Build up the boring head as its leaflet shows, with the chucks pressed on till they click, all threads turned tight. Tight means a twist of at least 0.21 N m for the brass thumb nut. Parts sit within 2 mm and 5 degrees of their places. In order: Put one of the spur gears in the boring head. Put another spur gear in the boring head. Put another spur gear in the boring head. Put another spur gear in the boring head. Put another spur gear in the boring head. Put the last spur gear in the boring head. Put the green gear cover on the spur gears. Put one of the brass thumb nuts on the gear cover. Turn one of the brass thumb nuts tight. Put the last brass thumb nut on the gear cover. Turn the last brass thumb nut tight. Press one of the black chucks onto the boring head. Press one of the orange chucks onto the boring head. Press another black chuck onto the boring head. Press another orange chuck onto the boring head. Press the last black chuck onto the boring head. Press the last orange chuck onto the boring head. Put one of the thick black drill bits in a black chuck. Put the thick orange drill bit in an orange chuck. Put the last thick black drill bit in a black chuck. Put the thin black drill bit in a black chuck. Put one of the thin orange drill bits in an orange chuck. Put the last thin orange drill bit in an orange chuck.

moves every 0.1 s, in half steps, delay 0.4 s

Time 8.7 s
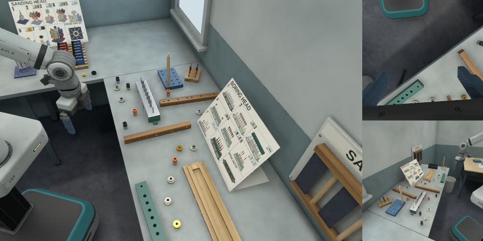C547 R421674410500600500523500597110e338573396

hold
R500494518500502500500
R500484545500504502500
R500490576501510504500
R500508597501516504500
R499528607502520507500
R499538609502520507460
R501544609504522507460
R499550607504522507460
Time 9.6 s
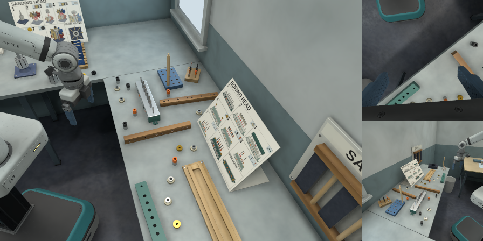C547 R421673423498600500530500595110e341573399

R500552605504522507500
R500556603505522505500
R500558603505522505500
R501560601507522506460
R501560601507520506460
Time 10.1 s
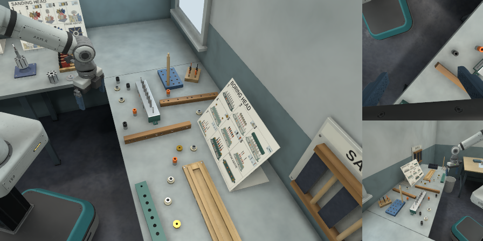C547 R421684451492600503547501588110e356577410

R501560601507520506460
R501562601505522505460
R501562601505522505463
R501562601507522504500
R501562601507522504500
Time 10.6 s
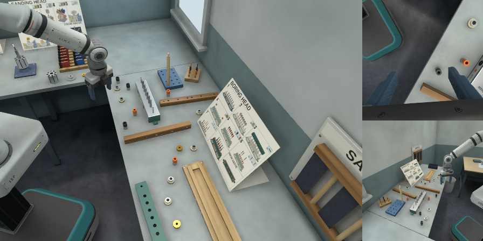C547 R421699476488599509562501578072e368586425

R503562599507522504500
R503562601507522504500
R503560601507522504500
R502558603507522504500
R504558604507522504500
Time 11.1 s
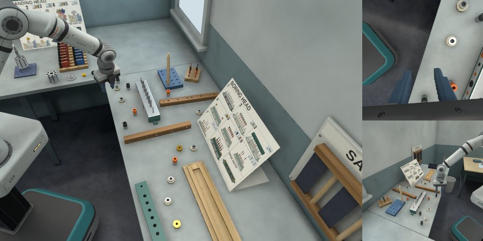C547 R422715502486598515576501565035e377599442

R504558604507522504500
R503552601508520502500
R503546597508520502500
R504538579508514502500
R503532556
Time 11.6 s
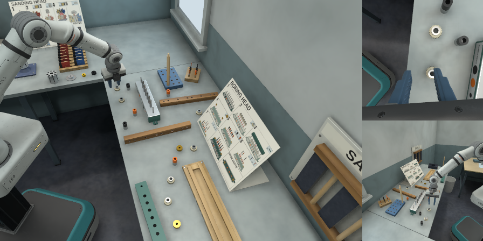C547 R422730528486596523587501549035e382617458

R503520532502502499500
hold
hold
hold
R498502500500502500500
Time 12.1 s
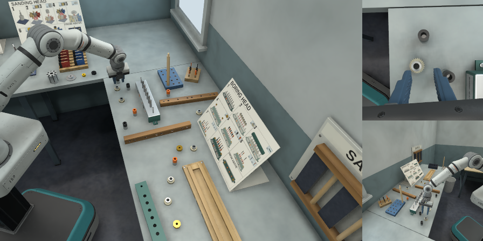C547 R423739546487595528591500541035e384631467

R484508498500510500500
R472518495500516500500
R476534496500514500500
R490546498
R498544500
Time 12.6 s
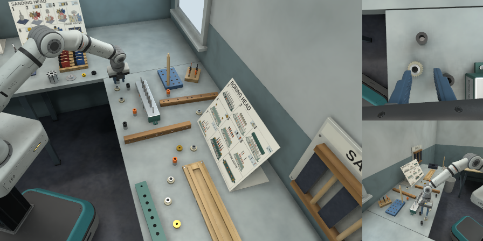C547 R422740546488595528592500538035e383631467

R500530500
R500512500
hold
hold
R500500500500500500466
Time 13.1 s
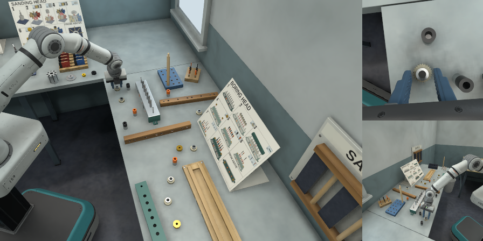C547 R419749545490595529595500532035e382634469

hold
hold
hold
hold
hold
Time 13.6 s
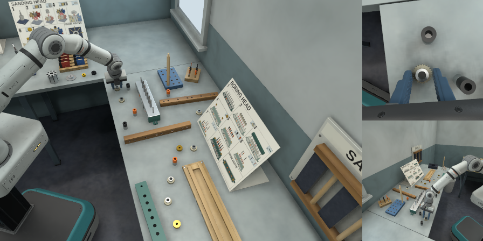C547 R419750545490595529595500532024e383635470

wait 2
R502476499
R509452496
R532430493502502500500
R558424489500504500500
R579424486500504500500
R586426484
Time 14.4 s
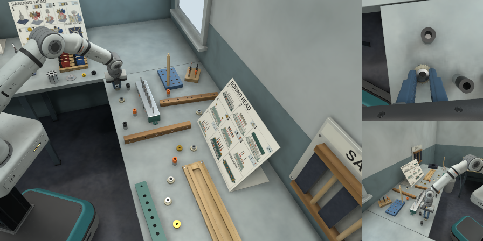C547 R420745545490595529595500532020e382632468

R589430482500502500500
R591434483500504500500
R589448482
R584460483500502500500
R567484487500502500500
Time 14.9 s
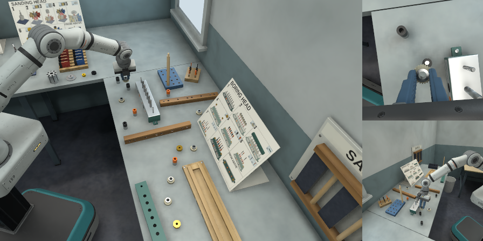C547 R438726541491595530595500530020e388629462

R545502492
R521510497
hold
hold
hold
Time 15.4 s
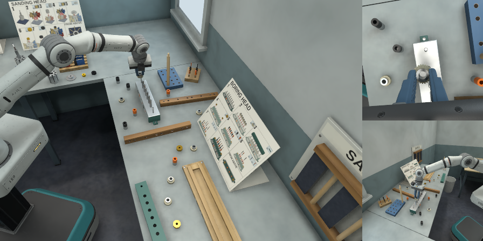C547 R457719537491595530596500528020e397637458

R499518504500496500500
R501536506500492500500
R501540506
R501526504
R500522500
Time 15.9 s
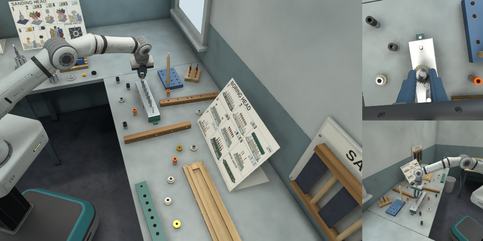C547 R457721537491595529596500530020e397639459

R498530500
R500542500
R500544500
R500542500
R500538500
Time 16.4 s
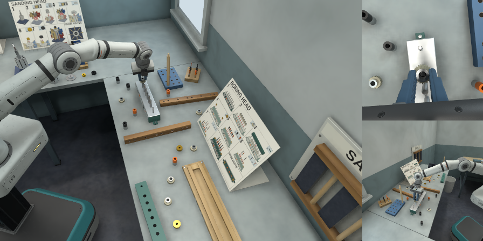C547 R458729538490595529595500531020e399645460

R500522500
hold
hold
R500500500500500500513
hold
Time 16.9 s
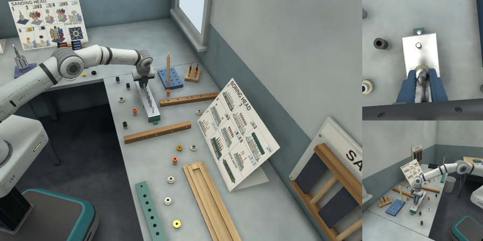C547 R458738538490595529595500531020e400650461

hold
hold
R500494500
R500470500
R496444499
R484428490497500497500
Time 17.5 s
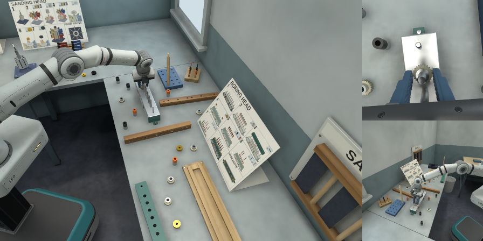C547 R458738538490595529595500531033e400650461

R464430477491500496500
R435456462483502494500
R413490451479502493500
R402524444475502494500
R411544444475502494500
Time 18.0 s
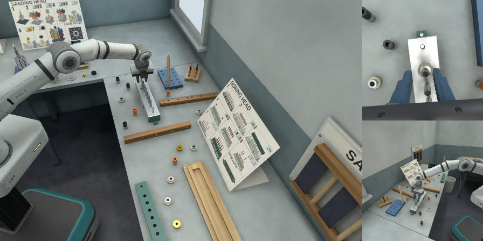C547 R453724535492596526595499531033e396638459

R427564454477502494500
R445572464479502493500
R468566478485502494500
R486548490490502498500
R497526497
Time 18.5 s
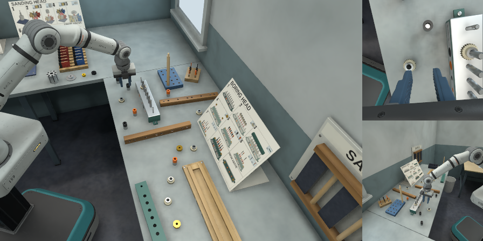C547 R433732524498600508596500529033e384621460

R498510500498500500500
hold
hold
R501520502
R503540503
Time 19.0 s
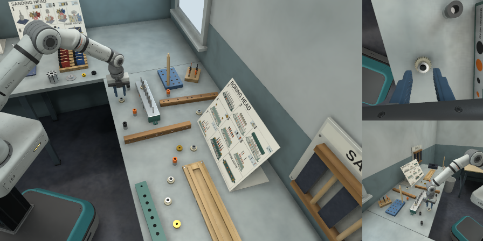C547 R429742521500600500596500528033e383625463

R502544500
R500530500
hold
hold
hold
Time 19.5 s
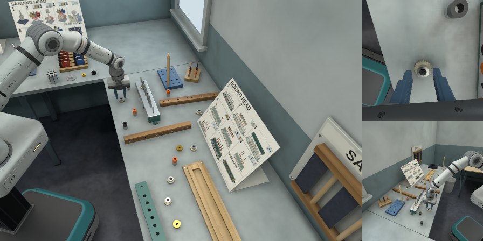C547 R429749521500600500596500528033e385630465

R500500500500500500468
hold
hold
hold
hold
hold
